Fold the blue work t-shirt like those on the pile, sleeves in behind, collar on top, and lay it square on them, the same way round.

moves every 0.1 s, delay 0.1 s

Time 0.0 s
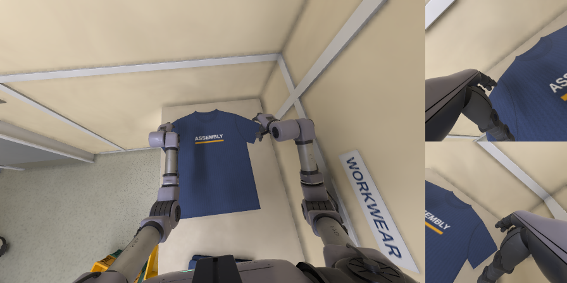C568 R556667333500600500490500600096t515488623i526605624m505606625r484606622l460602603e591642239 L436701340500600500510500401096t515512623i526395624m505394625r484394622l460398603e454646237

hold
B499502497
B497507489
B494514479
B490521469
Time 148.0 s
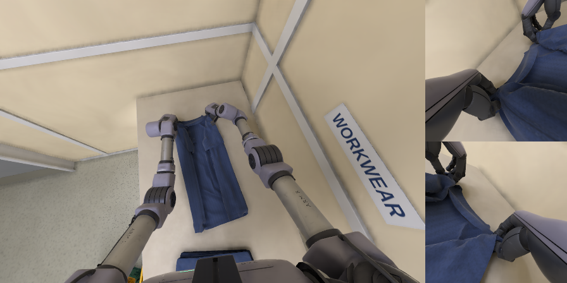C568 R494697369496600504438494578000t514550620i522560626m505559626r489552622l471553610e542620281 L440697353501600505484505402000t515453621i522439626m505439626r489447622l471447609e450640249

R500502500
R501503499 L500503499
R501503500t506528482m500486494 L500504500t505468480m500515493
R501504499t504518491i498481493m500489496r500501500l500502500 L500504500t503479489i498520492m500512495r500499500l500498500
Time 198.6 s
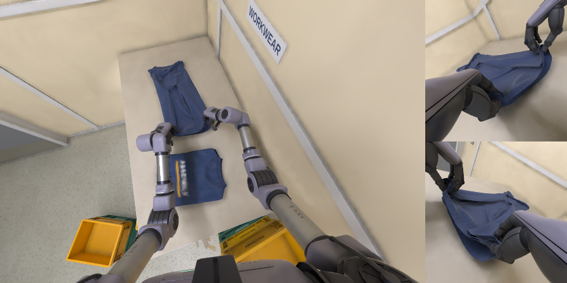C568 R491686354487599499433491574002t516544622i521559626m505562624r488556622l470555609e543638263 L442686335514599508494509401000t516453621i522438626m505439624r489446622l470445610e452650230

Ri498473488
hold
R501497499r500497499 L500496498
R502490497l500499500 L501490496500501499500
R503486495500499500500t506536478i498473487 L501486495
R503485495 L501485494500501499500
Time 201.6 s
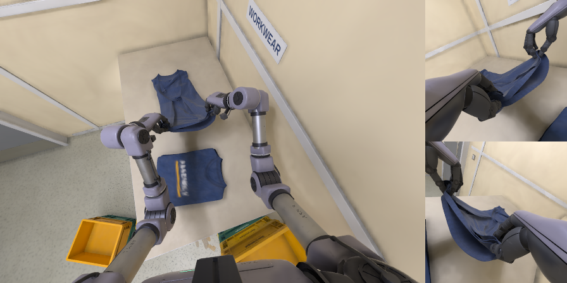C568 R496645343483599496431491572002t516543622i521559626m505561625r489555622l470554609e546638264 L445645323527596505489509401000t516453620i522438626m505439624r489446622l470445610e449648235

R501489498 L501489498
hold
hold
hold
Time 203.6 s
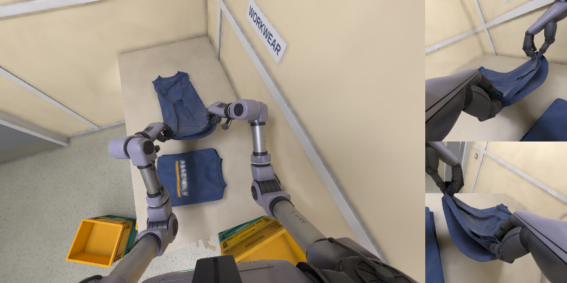C568 R497655337483598495431492572002t516543622i521559626m505561625r489555622l470554609e547643256 L447655317529596505488509401000t516453620i522438626m505439624r489446622l470445610e451651225

hold
R500499500
hold
L500500500
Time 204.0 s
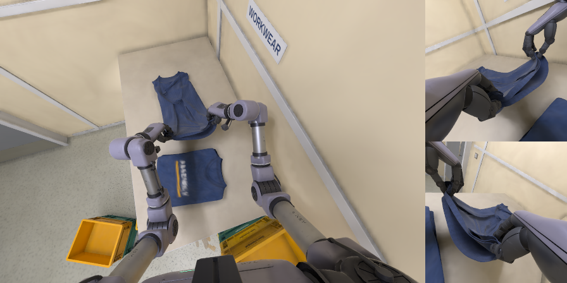C568 R497655337483598495431492572002t516543622i521559626m505561625r489555622l470554609e547643256 L447655317529596505488509401000t516453620i522438626m505439624r489446622l470445610e451651225

B503501500
B511503500
B520505500
B530508500
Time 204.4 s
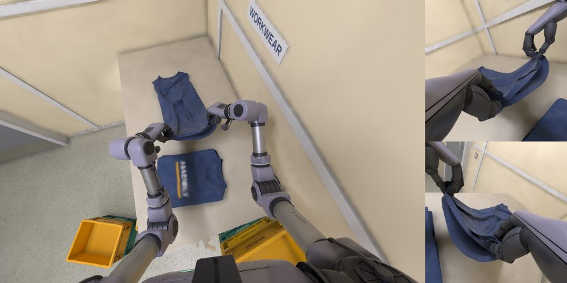C569 R497655337483598495431492572002t516543622i521559626m505561625r489555622l470554609e547643256 L447655317529596505488509401000t516453620i522438626m505439624r489446622l470445610e451651225

B538510500
B544512500
B550514500
B556516500
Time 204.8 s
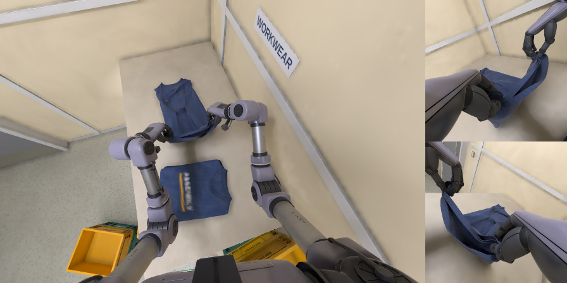C568 R497655337483598495431492572002t516543622i521559626m505561625r489555622l470554609e548643253 L447655317529596505488509401000t515452620i522439626m505440624r489446622l470445610e452651222

B561517501
B564517501
B565518500
B566518500
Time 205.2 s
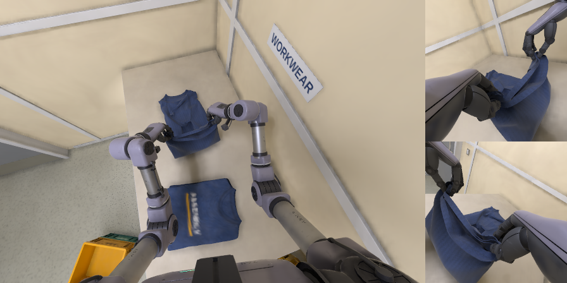C568 R497655337483598495431492572002t516543622i521559626m505561625r489555622l470554609e547643256 L447655317529596505488509401000t515452620i522439626m505440624r489446622l470445610e451651225

B565518500
B563518500
B562517500
B557515501
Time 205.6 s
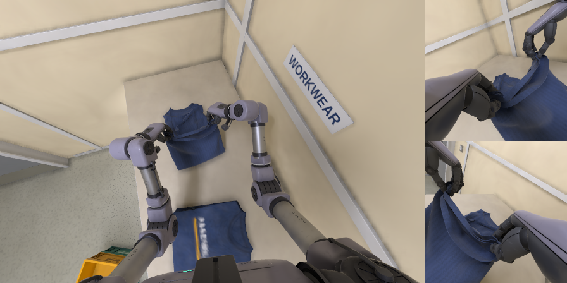C568 R497655337483598495431492572002t516543622i521559626m505561625r489555622l470554609e547643255 L447655317528596505488509401000t515452620i522439626m505440624r489446622l470445610e452651224

R502501498500500500500 B553514501
B547513500
B540512500
R500500500 B532509500
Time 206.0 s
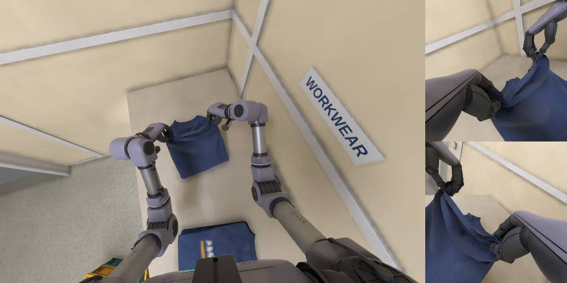C568 R497655337483598495431492572002t516543622i521559626m505561625r489555622l470554609e547643255 L447655317529596505488509401000t515452620i522439626m505440624r489446622l470445610e451651224

B524506500
B516504500
B507502500
hold
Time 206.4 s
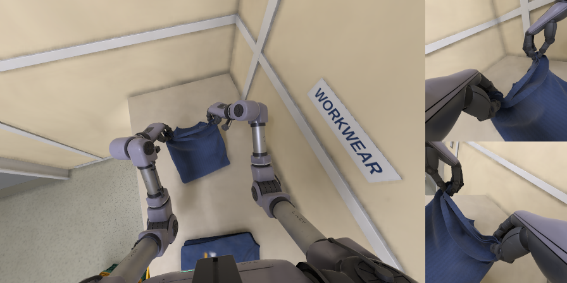C568 R497655337483598495431492572002t516543622i521559626m505561625r489555622l470554609e547643255 L447655317529596505488509401000t515452620i522439626m505440624r489446622l470445610e451651224

hold
hold
hold
hold
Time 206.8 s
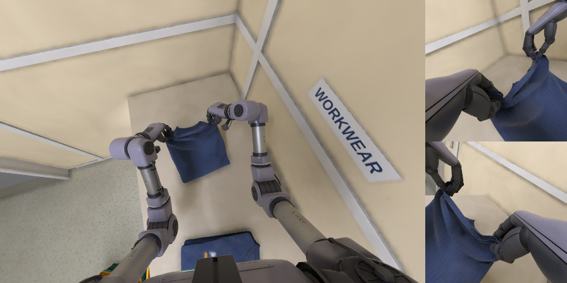C568 R497655337483598495431492572002t516543622i521559626m505561625r489555622l470554609e547643256 L447655317529596505488509401000t515452620i522439626m505440624r489446622l470445610e451651225

hold
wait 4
R497507505499500499500 L498507505499500502500
R495514509498500498500 L496514510498499503500
R494516511498499498500 L495516512497499504500
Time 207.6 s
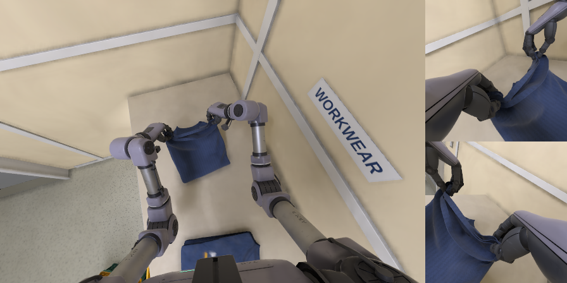C568 R497656338484598495431493572002t516543622i521559626m505561625r489555622l470554609e547643256 L447656318527596505488508401000t515452620i522439626m505440624r489446622l470445610e451651225

R494516510 L496516511498499504500
R495517509499500498500 L496517510498499504500
R495516509498500498500 L496517509497499504500
R495516509498500498500 L496515509498499504500
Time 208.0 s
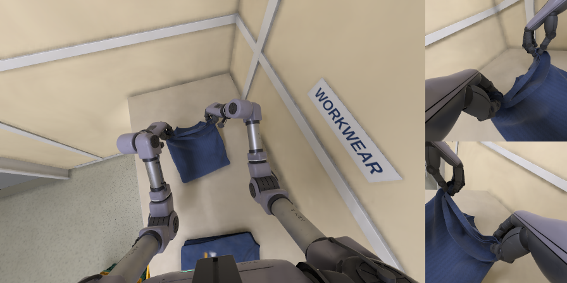C568 R495665343487599491430497571002t516543622i521559626m505561625r489555622l470554609e544640260 L444665323521598501489503401000t515452620i522439626m505440624r489446622l470445610e452650229

R495516509498500498500 L497515509498499504500
R496516507499499498500 L497516508497499503500
R496516507500499498500 L497517508498499502500
R496516507500500498500 L496516507498499502500i498528488
